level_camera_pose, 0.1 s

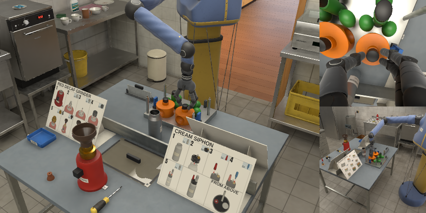R 147 1041 1648, -1 100 1, 90 1 -44, 39, tips 0 -31 177, 15 30 178, -15 30 178. Base. Camera 1192, 0 54 84, 100 1 0
R537760662499600501590501456039t500500500i500500500m500500500 B500500500

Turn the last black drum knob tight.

R537760662499600500600501496039m500501500
